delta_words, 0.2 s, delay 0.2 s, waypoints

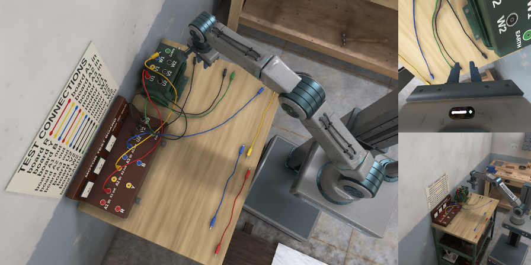R 34 997 554, 3 100 3, -70 0 71, 23. Base. Camera 1171, 2 96 27, 100 -2 0

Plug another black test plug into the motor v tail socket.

R right 64 down 63 away 27 tipaway 27 ccw 24 tipright 18 B500500500
